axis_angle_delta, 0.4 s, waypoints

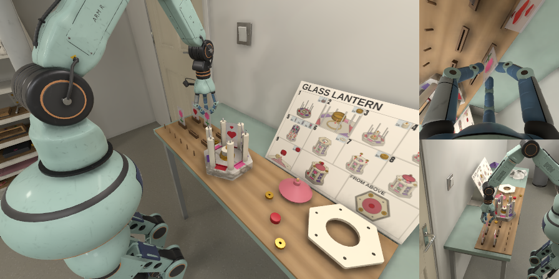R 453 141 111, 0 0 -100, 100 0 0, 24, tips 0 -19 147, 17 10 147, -18 11 147. Base. Camera 28 -536 513, 44 69 -58, 81 -58 -7

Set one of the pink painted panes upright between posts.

position: 0.0 0.0 -0.5; rotation: 0.36 -0.87 -0.33 0.1; gripper: 1.1; thumb: 0.0 0.7 0.0; index: -0.5 -0.4 0.0; middle: 0.5 -0.4 0.0
